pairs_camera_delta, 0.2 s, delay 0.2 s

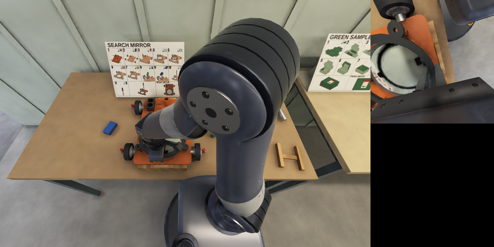R -101 133 645, 1 55 84, 1 84 -55, 16. Base. Head 0 57. Camera 716, 0 -54 -84

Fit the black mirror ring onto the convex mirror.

position x=+1 y=+7 z=+14 rotation rx=+0.6 ry=-0.3 rz=-0.2 grip=-16 | base forward=+0 left=+0 turn_left=+0.0
